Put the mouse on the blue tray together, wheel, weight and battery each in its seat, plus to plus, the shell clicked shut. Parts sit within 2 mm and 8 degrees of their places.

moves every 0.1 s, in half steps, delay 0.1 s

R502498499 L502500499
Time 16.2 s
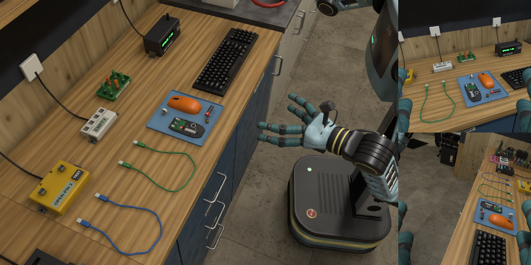C552 R552664533476529407404477518112t519434631i519566631m481566631r481434631e622696565 L540661387425517563565509575112t519566631i519434631m481434631r481566631e622714368

B501503500
B505510500
B510521500
R498500493 L498502493 B515532500
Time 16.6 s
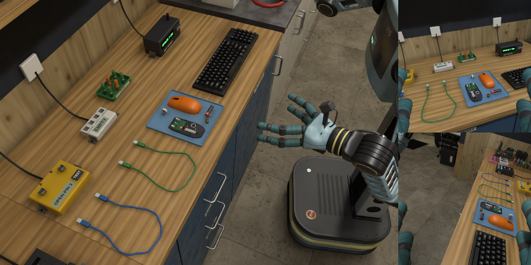C552 R551664532476529407404477518112t519434631i519566631m481566631r481434631e621696563 L539661386424518563565510575112t519566631i519434631m481434631r481566631e621714366

B519542501
B523550501
B525556501
B527561500
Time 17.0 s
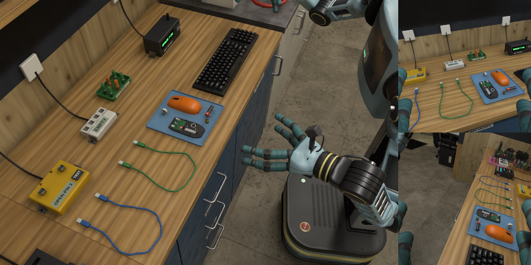C552 R540664514476529407404477518112t519434631i519566631m481566631r481434631e611696548 L528661368424518563565509575112t519566631i519434631m481434631r481566631e612714352

B529563501
B529564501
B528562501
B527559500
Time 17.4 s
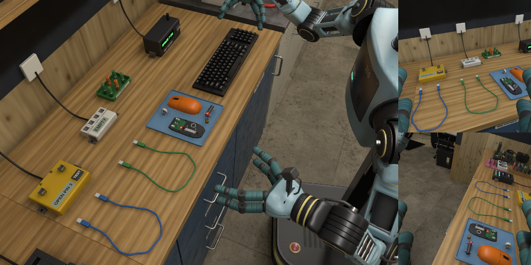C552 R524664490476529407404478517112t519434631i519566631m481566631r481434631e596696525 L512661344424518563565509576112t519566631i519434631m481434631r481566631e597714328

B525553500
B521546501
B517537501
B513528500
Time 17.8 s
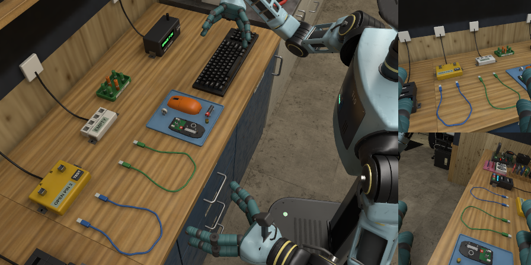C552 R511664470477529407404478517112t519434631i519566631m481566631r481434631e582696505 L500661324424518563565509576112t519566631i519434631m481434631r481566631e584714308

B508517500
hold
hold
hold
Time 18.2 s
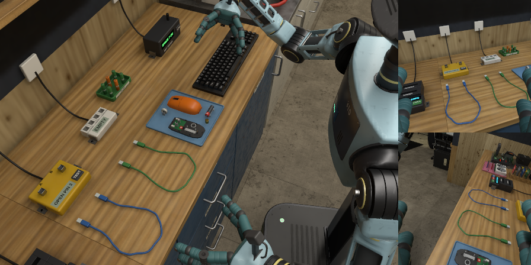C552 R508664465477529407404477517112t519434631i519566631m481566631r481434631e577696497 L496661319424518563565509576112t519566631i519434631m481434631r481566631e579714300

hold
hold
hold
hold
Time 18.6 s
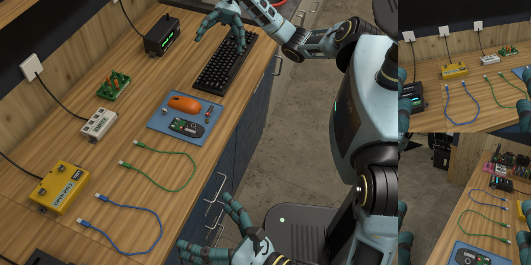C552 R508664465477529407404477517112t519434631i519566631m481566631r481434631e577696497 L497661319424518563565509576112t519566631i519434631m481434631r481566631e579714300

hold
R494508500t500502500i500498500m500498500r500502500e506494508
R480520498503502497500t500512500i500488500m500488500r500512500e508488515
R459540496506506493500e501486511
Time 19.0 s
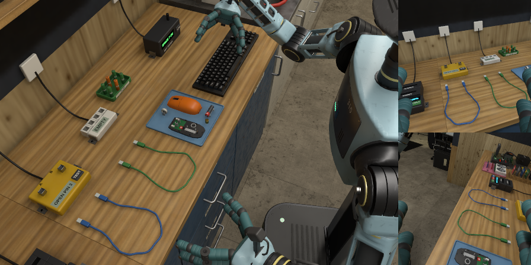C552 R508665465477529407404478517112t519435631i519565631m481565631r481435631e578696497 L497661320424518563565509576112t519566631i519434631m481434631r481566631e579714300

R443558495511508491500t500511500i500489500m500489500r500511500
R427572493514512489500t500511499i500490499m500490499r500510499
R419580490517514486500t500511500i500489500m500489500r500511500
R416582489520516483500t500511500i500489500m500489500r500511500
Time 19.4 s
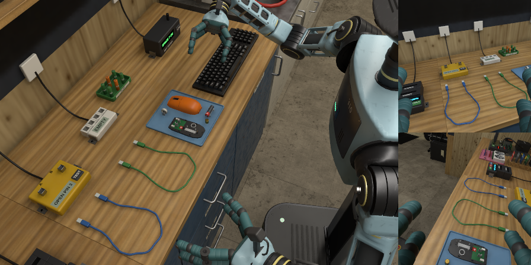C552 R497675464475536410404482520083t519451631i519550631m481550631r481450631e576693498 L497661320424518563565509576112t519566631i519434631m481434631r481566631e579714300

R415582491520518481500t500512500i500488500m500488500r500512500
R413582491523520480500t500512500i500489500m500489500r500511500
R413584491523520480500t500512500i500489500m500489500r500511500
R415584491524520482500t500512500i500488500m500488500r500512500
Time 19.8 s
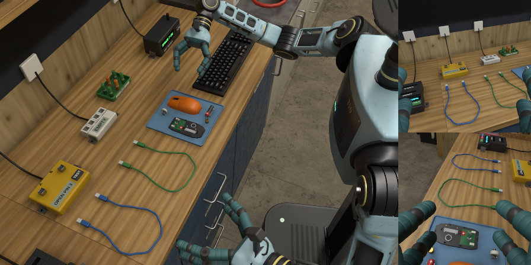C552 R482690463472549417404491527056t519465631i519538631m481538631r481462631e569692495 L497661319424518563565509576112t519566631i519434631m481434631r481566631e579714300

R417586492524520482500t500510500i500488500m500488500r500512500
R419588490522518484500t500505500i500490500m500490500r500511500
R423592492522518484500t500503500r500506500
R437594494519514487500t500504499i500494499m500494499r500505499
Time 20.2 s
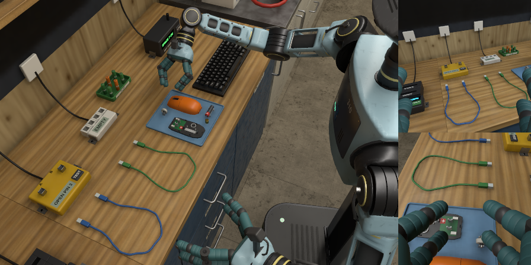C552 R467705461470562427407497536033t519476631i519525632m481525632r481475632e559689490 L497661319424518563565509576112t519566631i519434631m481434631r481566631e579714300

R451592496516514490500t500511497i500486495m500486495r500514495
R470576497510510495500t500501500i500499500m500499500r500501500
R482554499t500497501
R492530500i500506502m500506502r500494502
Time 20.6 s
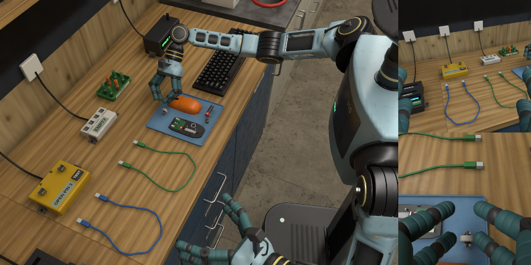C552 R459720460470569434409500541020t519482630i519518630m481518630r481482630e551686483 L497661319424518563565509576112t519566631i519434631m481434631r481566631e579714300

hold
hold
hold
hold
R502498499501500498500
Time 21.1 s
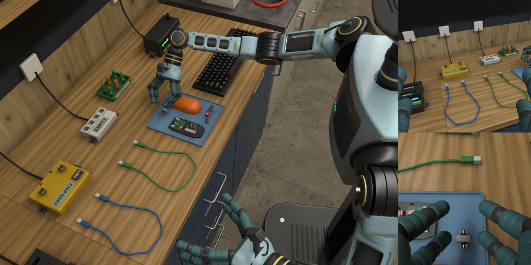C552 R458723460469569435409500542029t519477631i519522631m481522631r481478631e550686482 L497661319424518563565509576112t519566631i519434631m481434631r481566631e579714300

R502500499
R503510497
R501520496
R501532496500502500500
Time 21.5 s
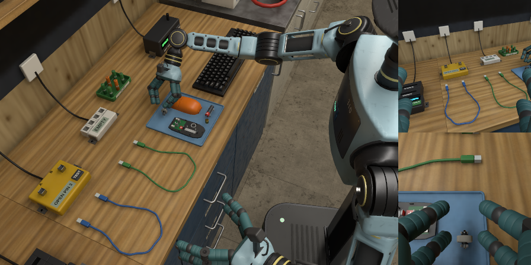C552 R458724460470570435409500542029t519477631i519522631m481522631r481478631e550686481 L497661319424518563565509576112t519566631i519434631m481434631r481566631e579714300

R501538498
R502536499
R502526499
R502514499
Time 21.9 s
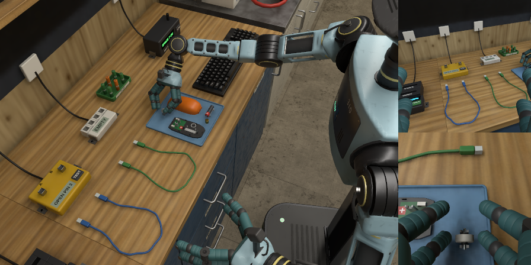C552 R458730460470570435410501543029t519477631i519522631m481522631r481478631e550687480 L497661319424518563565509576112t519566631i519434631m481434631r481566631e579714300

hold
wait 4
R504498501
R504496501
hold
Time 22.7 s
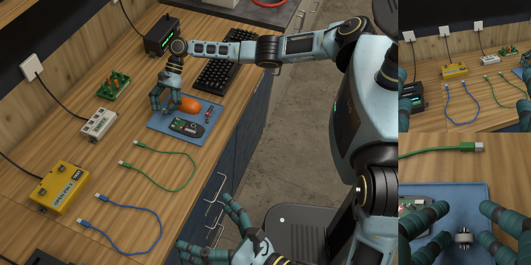C552 R458731460470570435410500543029t519477631i519522631m481522631r481478631e550688480 L497661319424518563565509576112t519566631i519434631m481434631r481566631e579714300

hold
hold
Rt500507500i500493500m500493500r500507500
hold
hold
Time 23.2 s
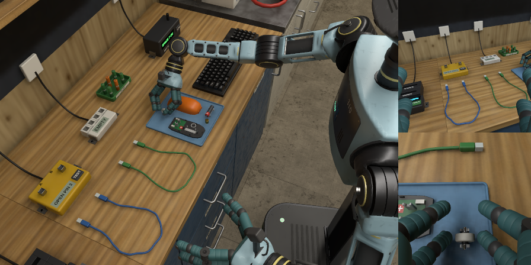C552 R458731460470570435410500543023t519480631i519520631m481520631r481480631e550688480 L497661319424518563565509576112t519566631i519434631m481434631r481566631e579714300

hold
Rm500496500r500504500
Rm500494499r500506499
Rm500493498r500507498
Rm500492497r500508497
Rm500491496r500509496
Rm500490496r500510496
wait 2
R504492499
R504480499
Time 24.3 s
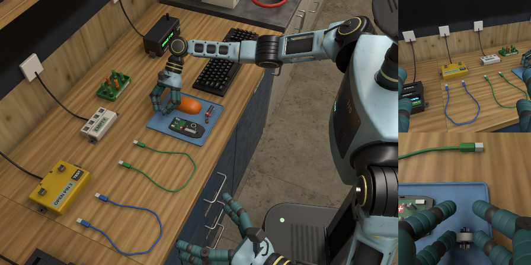C552 R458731460470570435410500543015t519484631i519515631m481516631r481484631e550687480 L497661319424518563565509576112t519566631i519434631m481434631r481566631e579714300

R507460496
R512446487
R532450464
R553466443
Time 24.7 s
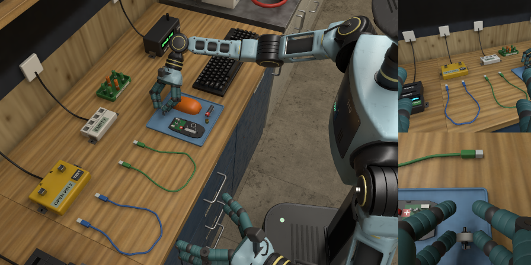C552 R459726459469570435410500543015t519484631i519515631m481516631r481484631e551688481 L497661319424518563565509576112t519566631i519434631m481434631r481566631e579714300

R565488430
R562506431
R544520451
R525526474
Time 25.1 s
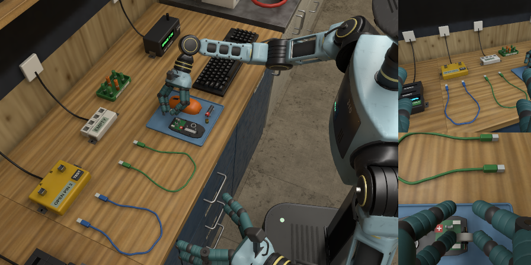C552 R468722449469570436410500543015t519484631i519515631m481516631r481484631e561696484 L497661319424517563565509576112t519566631i519434631m481434631r481566631e579714300

R509522492
hold
hold
hold
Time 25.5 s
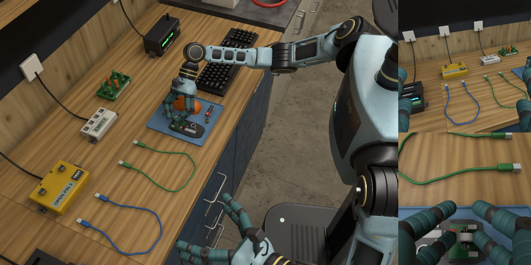C552 R471726446469570435410500543015t519484631i519515631m481516631r481484631e563699484 L497661319424518563565509576112t519566631i519434631m481434631r481566631e579714300

hold
R502504501500498500500
R502508501
R502512501
R502510501
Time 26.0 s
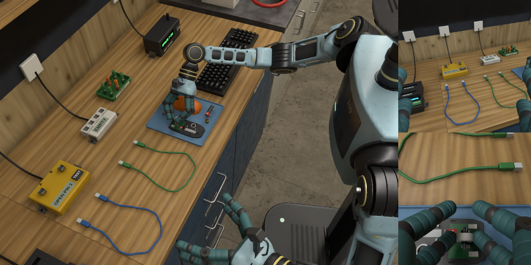C552 R471727446470570435409500542015t519484631i519515631m481516631r481484631e563699484 L497661319424518563565509576112t519566631i519434631m481434631r481566631e579714300

R504510501
R502508501
hold
R502502501
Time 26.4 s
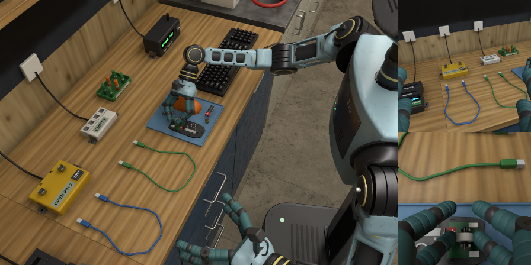C552 R471729446470570435409500542015t519484631i519515631m481516631r481484631e563699483 L497661319424518563565509576112t519566631i519434631m481434631r481566631e579714300

hold
hold
Rm500499500r500501500
Rm500499500r500499500
Rt500498500i500502500m500502500r500498500
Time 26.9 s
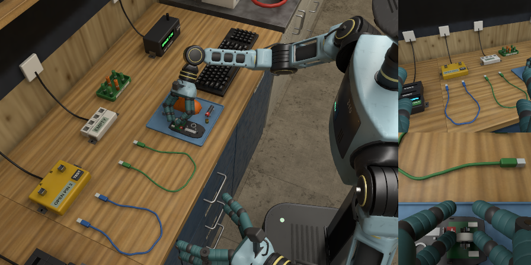C552 R471729446470570435409500542015t519484631i519515631m481516631r481484631e563699483 L497661319424518563565509576112t519566631i519434631m481434631r481566631e579714300

Rt500495500i500505500m500504500r500496500
Rt500494500i500506500m500505500r500496500
Rt500496500m500503500
hold
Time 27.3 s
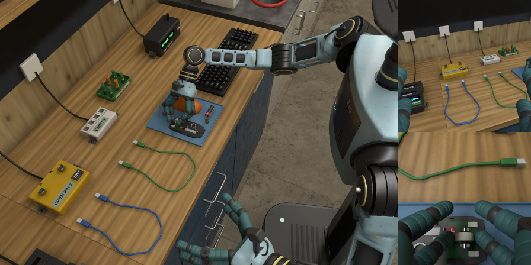C552 R471729446470570435409500542022t519480631i519519631m481520632r481480632e563699483 L497661319424518563565509576112t519566631i519434631m481434631r481566631e579714300

hold
R502494499
R502484499
R515472500
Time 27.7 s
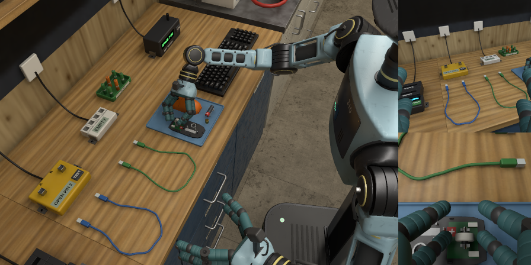C552 R471729446470570435409500542027t519479631i519521631m481521632r481478632e563699483 L497661319424518563565509576112t519566631i519434631m481434631r481566631e579714300

R537462503502500501500
R565466505504500499500
R592476507507500496500
R607492507507500496500
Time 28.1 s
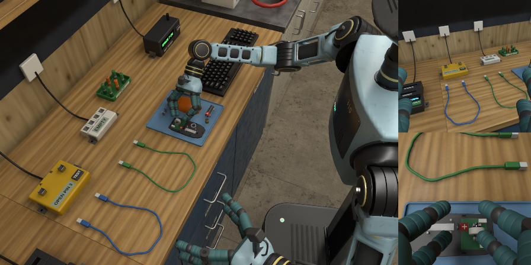C552 R477723446470571436410499543027t519479631i519521631m481521632r481478632e567700487 L497661319424518563565509576112t519566631i519434631m481434631r481566631e579714300

R608504507507500496500
R590516506506498495500
R555524504
R527524502
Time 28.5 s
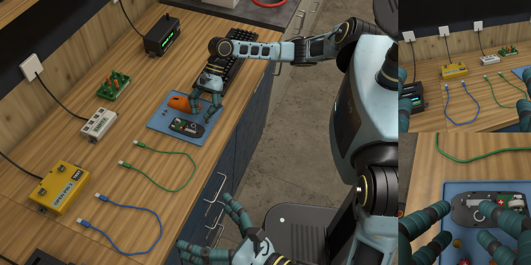C552 R494724448471574440410499543027t519479631i519521631m481521632r481478632e582701494 L497661319424517563565509576112t519566631i519434631m481434631r481566631e579714300

R508518500
hold
hold
hold
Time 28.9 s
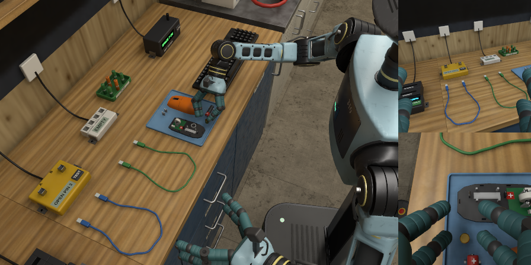C552 R496727448472575440409500542027t519479631i519521631m481521632r481478632e585702494 L497661319424518563565509576112t519566631i519434631m481434631r481566631e579714300

R502512499t500504500i500496500m500496500r500504500
R502524499t500509497i500487496m500485495r500515495
R502532499t500503500i500496500m500497500r500504500
R502528501t500510497i500485495m500484494r500516494
Rt500498501i500503501m500505501r500496501
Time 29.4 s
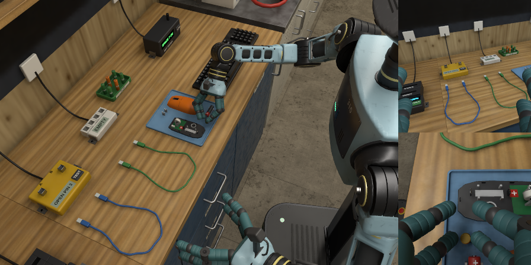C552 R496730448472575440409500542013t519485630i519514629m481513630r481487630e586702494 L497661319424518563565509576112t519566631i519434631m481434631r481566631e579714300

R502506501m500505501r500495501
Rm500507502r500493502
Ri500504502
Ri500502501m500501501r500499501
